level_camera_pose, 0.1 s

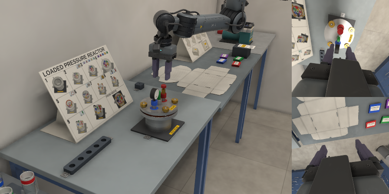R 476 411 1837, 0 100 0, 47 0 88, 94. L 65 454 1150, -1 100 0, 88 1 -48, 40. Base. Camera 1510, 0 43 90, 100 -1 0
R619603709500600500547500588094 L516613538499600500588501452040 B500500500

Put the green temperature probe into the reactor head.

L524610533500600500588500452059
